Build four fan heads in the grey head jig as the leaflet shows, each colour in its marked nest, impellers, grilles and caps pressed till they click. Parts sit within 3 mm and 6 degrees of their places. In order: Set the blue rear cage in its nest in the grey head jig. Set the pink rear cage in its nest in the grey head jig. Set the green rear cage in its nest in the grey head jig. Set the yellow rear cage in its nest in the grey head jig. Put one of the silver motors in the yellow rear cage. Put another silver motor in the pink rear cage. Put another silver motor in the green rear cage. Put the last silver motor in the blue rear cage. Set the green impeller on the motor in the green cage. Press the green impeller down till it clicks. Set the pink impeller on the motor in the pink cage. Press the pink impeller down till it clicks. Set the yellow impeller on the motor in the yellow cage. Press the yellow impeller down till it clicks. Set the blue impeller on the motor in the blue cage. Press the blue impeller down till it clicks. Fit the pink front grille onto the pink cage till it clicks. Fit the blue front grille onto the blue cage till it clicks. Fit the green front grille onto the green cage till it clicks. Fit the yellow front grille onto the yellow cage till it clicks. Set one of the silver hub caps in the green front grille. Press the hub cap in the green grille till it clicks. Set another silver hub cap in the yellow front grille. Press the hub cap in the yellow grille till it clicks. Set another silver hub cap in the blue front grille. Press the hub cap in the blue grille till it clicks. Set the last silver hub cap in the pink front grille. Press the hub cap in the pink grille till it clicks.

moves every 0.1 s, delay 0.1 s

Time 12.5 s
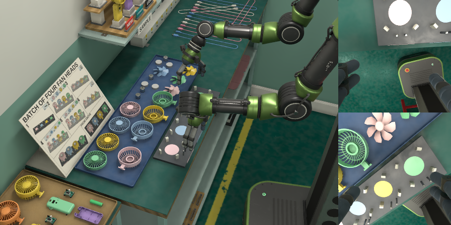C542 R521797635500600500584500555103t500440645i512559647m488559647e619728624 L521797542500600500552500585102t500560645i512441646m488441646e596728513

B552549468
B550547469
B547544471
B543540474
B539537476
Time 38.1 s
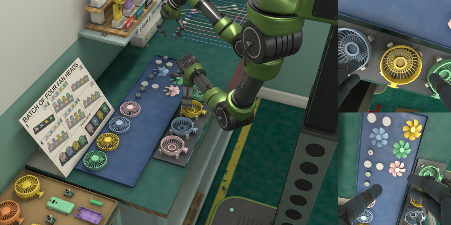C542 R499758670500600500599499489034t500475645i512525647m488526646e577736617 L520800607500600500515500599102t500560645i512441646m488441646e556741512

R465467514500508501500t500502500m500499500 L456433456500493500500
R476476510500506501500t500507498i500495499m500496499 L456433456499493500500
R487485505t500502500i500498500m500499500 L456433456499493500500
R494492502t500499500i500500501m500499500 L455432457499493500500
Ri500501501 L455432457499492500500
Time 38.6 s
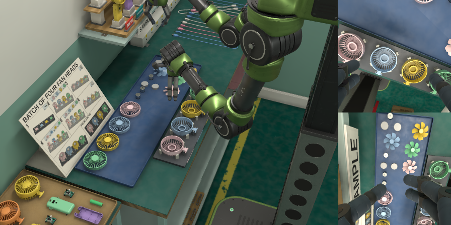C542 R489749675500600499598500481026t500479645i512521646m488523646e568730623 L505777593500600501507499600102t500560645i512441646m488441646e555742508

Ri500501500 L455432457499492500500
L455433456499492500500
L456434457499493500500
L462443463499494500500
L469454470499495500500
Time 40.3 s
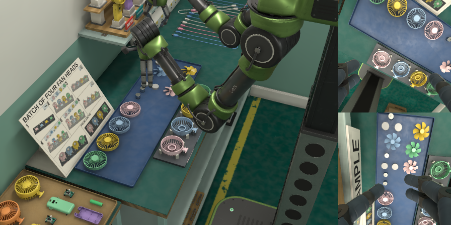C542 R488751675500600500598500481029t500476645i512523647m488523646e568731623 L481743571500600500493500600102t500560645i512441646m488441646e538739511

R500529499e499528500 L500530499e500528500
R500533499e500530499 L500534499e501530499
R501533498e500530499 L501534499e501530499
R501532498e500530499 L501532499e501530499
R501531499e499529500 L501530499e500529500
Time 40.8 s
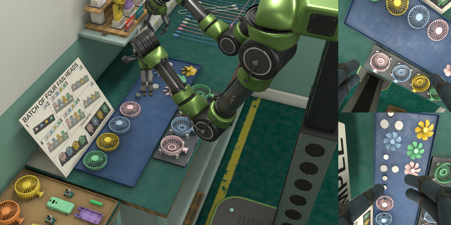C542 R489763675499600500598501481029t500477645i512523647m488523646e569744623 L481756571500600500493500600102t500560645i512441646m488441646e539751511

R500531500e498528501 L500530499e500529500
R500528500e498528501 L500528499e499529500
R501528499e499529500 L501528499e499529500
R501526498e498528500 L502527498e499529501
R501527498e499528500 L501528498e499529500
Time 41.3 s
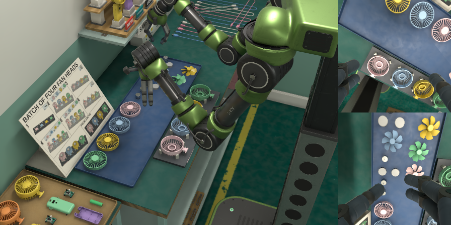C542 R488775675500600500598500481029t500476645i512523647m488523646e568756623 L481768571500600500493500600102t500560645i512441646m488441646e539763511

R501527499e499528500 L501528499e499528500
R501527499e499528500 L500528499e499528501
R501528499e499528500 L500528499e499528500
R501527499e499528500 L501527499e499528501
R501527499e499528500 L501528499e499528500
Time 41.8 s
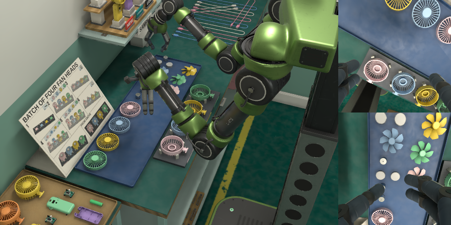C542 R488785675500600500598500481029t500476645i512523647m488523646e568764623 L481777571500600500493500600102t500560645i512441646m488441646e539772511

R501527499e499528500 L501528499e499528500
R501527499e499528500 L501528499e499528500
R500527499e498528500 L501527499e499528501
R500527499e498528500 L501528499e499529501
R500528499e499529500 L501528499e499529500
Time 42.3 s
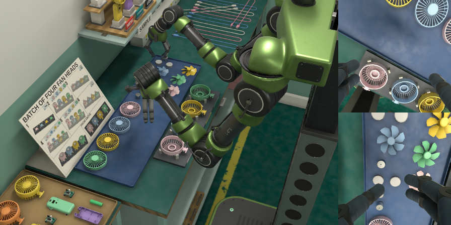C542 R488797675500600500598500481029t500476645i512523647m488523646e568777623 L481789571500600500493500600102t500560645i512441646m488441646e539785511

R501528499e499529500 L501528499e499529500
R501528499e499529500 L501528499e499529500
R501526499e499528501 L500526499e498528501
R501522499e497527501 L500523499e497527502
R501517499e497522501 L500517499e496522502
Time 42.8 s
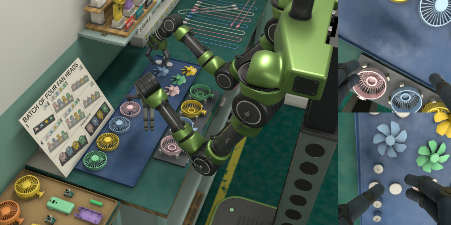C542 R488808675500600500598500481029t500476645i512523647m488523646e568789623 L481800571500600500493500600102t500560645i512441646m488441646e539796511

L501511499
hold
hold
hold
hold
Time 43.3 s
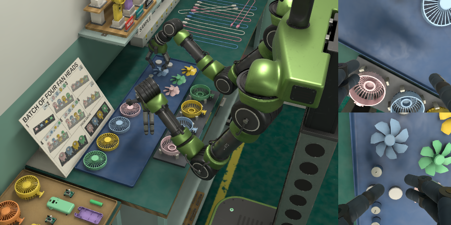C542 R488811675500600500598500481029t500476645i512523647m488523646e568792623 L481804571500600500493500600102t500560645i512441646m488441646e538799511

L500500499
R500500499
Lt500499500i500501500m500502500
R494504501 L499501507500499500500t500490500i500510500m500510500
R485511504 L496504520500498500500t500488500i500513500m500513500
R476518508 L492508538500496500500t500488500i500512500m500513500
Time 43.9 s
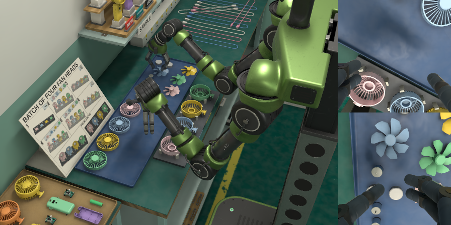C542 R487813675500600500598500481029t500476645i512523647m488523646e567792624 L481804573500600500493500600087t500553645i512449646m488449646e538799512

R471523510 L488512555500494500500t500488500i500512500m500513500
R475519509501500500500 L484514569501493500500t500488500i500512500m500513500
R485513505 L483516579501492501500t500488500i500512500m500512500
L482517585501491501500t500488500i500512500m500512500
L482517588501490501500t500488500i500512500m500512500
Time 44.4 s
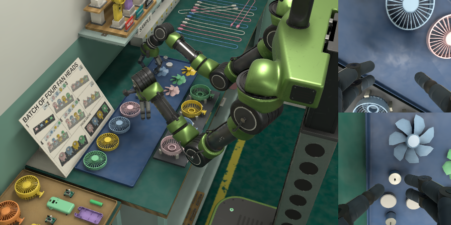C542 R479819678501600500598499481029t500476645i512523647m488523646e563788625 L474810598501600499484501599052t500535646i512466646m488467646e532792526

L481517589501490501500i500508500m500507500
L481517590501490501500t500496499i500503499
L482516582501491501500t500497500i500503500m500503500
L485513570501493501500t500497500i500502500m500502500
L489510553501494502500t500494498i500505499m500504499
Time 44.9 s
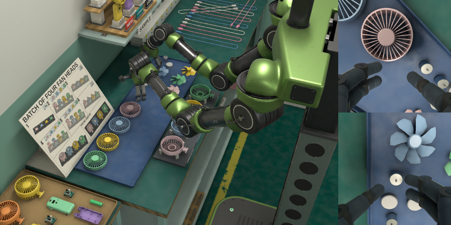C542 R478820678500600500598500481029t500476645i512523647m488523646e563788625 L467817631501600499471502596034t500526645i512474646m488475646e524773547

L493506537t500499500i500501500m500501500
L496503523502497501500t500496499i500503499m500504499
L498501511t500501501i500501501m500501501
Lt500498500i500502500m500502500
Lt500502501i500498501m500499501
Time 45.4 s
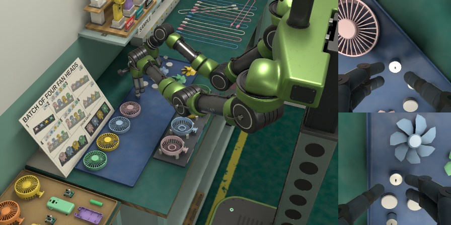C542 R479820678500600500598500481029t500476645i512523647m488523646e563789625 L465819642501600500468501595028t500523645i512477646m488478646e521762555

Li500500501
hold
Li500501500
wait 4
R501508499
R501518499
R501523499
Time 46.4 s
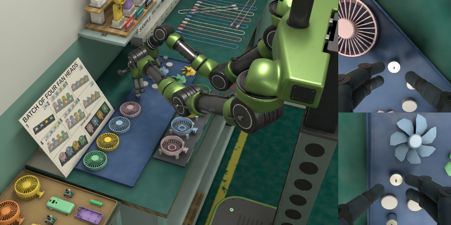C542 R479821678500600500598500481029t500476645i512523647m488523646e563789625 L465819642500600500468500595030t500524645i512478647m488477647e521762554

R501522499
R501514499
L501498498
hold
hold
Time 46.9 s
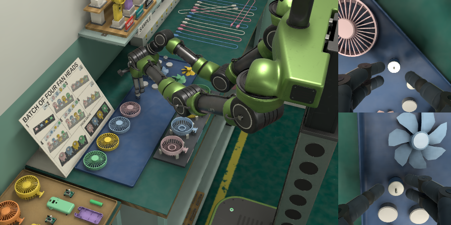C542 R479827678500600500598500481029t500476645i512523647m488523646e564790624 L465819642500600500468500595030t500524645i512478647m488477647e521762554

hold
Rt500503500i500496500m500497500
Rt500504500i500495500m500496500
Ri500495500
Rt500504500i500495500m500496500
Rt500504500i500495500m500496500
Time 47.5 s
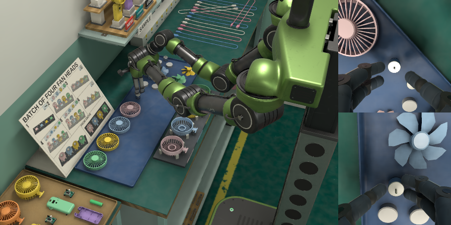C542 R479828678500600500598500481021t500480645i512518647m488519646e564790624 L465819642500600500468500595030t500524645i512478647m488477647e521762554

Rt500504500i500495500m500496500
Rt500499501i500499500m500496501
Rt500501500i500498499m500499500
Rt500505498i500496498m500498499
Rt500507497i500495498m500498498
R500498499t500505498i500497499m500498499
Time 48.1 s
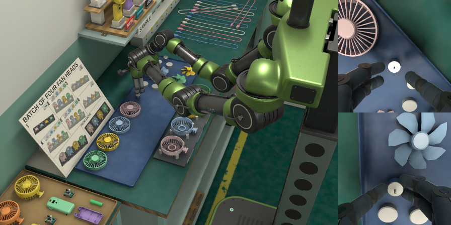C542 R479827678500600500598500481017t500482646i512515647m488517647e564790624 L465819642500600500468500595030t500524645i512478647m488477647e521762554

R501492498i500496499m500497499
R502486496500499500500
R508482489500497500500t500504499
R515482480500495500500
R524484466500491500500
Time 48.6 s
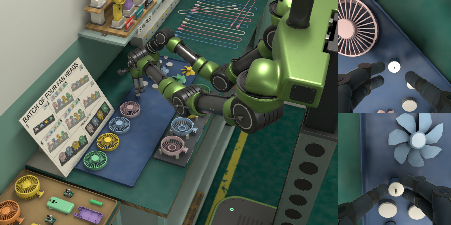C542 R480824677500600500598500482016t500483645i512515647m488517646e565791623 L465819642500600500468500595030t500524645i512478647m488477647e521762554

R534486454500488500500
R542486441500484500500t500505499i500495499m500496499
R549486433499482500500t500506498
R554486427499481499500i500494498m500495499
R556486425499480499500
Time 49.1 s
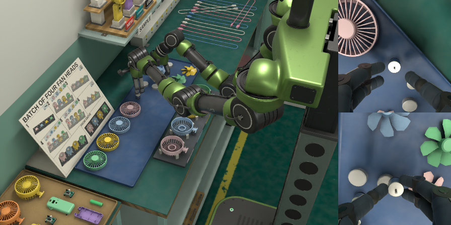C542 R494819658499600501600501500015t500483645i512515647m488517646e578800612 L465819642500600500468500595030t500524645i512478647m488477647e521762554

R556486424499480499500
R556487424499479499500
R556490423499479499500
R555495425499480499500
R548501436500483499500
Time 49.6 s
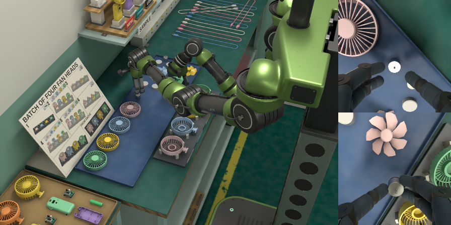C542 R515814629499600500596500527015t500483645i512515647m488516647e597806597 L465819642500600500468500595030t500524645i512478647m488477647e521762555

R538505449499486499500
R524505468
R513504482
hold
hold
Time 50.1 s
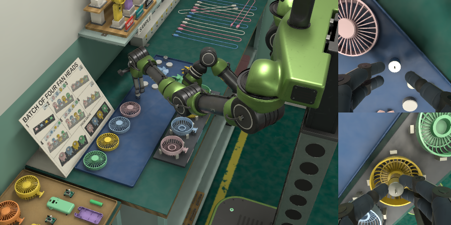C542 R527815614500600500592500540015t500483645i512515647m488516647e609807592 L465819642500600500468500595030t500524645i512478647m488477647e521762555

hold
hold
R500510498502500499500 L501509499
R500519498503500498500 L502519500500500501500
R500522498503500497500 L502524500
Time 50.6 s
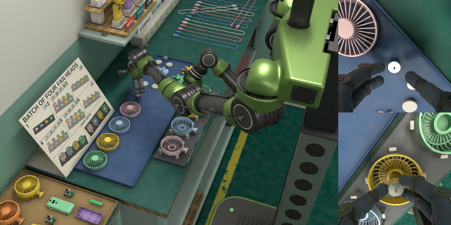C542 R527818613501600501591499540015t500483645i512515647m488516647e610807591 L465821642500600500468500595030t500524645i512478647m488477647e521761555

R501518499 L501522500
R501514499 L501514499
R501511499
hold
hold
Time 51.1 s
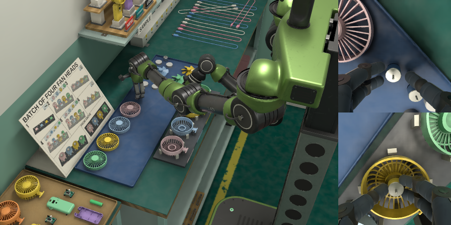C542 R527824613503600502591496540015t500483645i512515647m488516647e612807590 L465827642500600500467500595030t500524645i512478647m488477647e521761555

hold
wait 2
R500501499t500504499i500496499m500496499 Lt500496500i500504500m500505500
Rt500501500i500499500m500499500 Lt500495500i500505500
Rt500499500i500501500m500501500 Lt500495500i500505500m500506500
Rt500498500i500502500m500502500 Lt500495500i500505500m500506500
